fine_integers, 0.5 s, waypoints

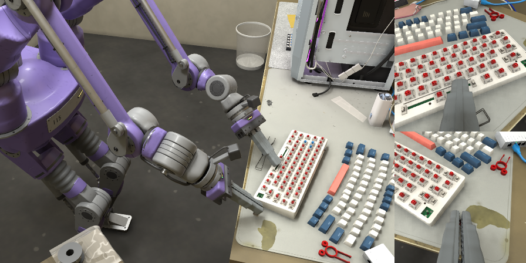R 640 -282 38, 74 15 -66, 20 -98 1, 3. L 671 -119 32, 70 -46 -54, -56 -83 -2, 0. Camera 626 -817 696, -17 74 -64, 97 23 0
63983,-28199,3824,-27779,-2884,-12648,271,67064,-11870,3231,24336,-7639,13339,0

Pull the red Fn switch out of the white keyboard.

64237,-28308,2528,-27808,-2878,-12596,30,67348,-12007,2062,24549,-7750,12986,0
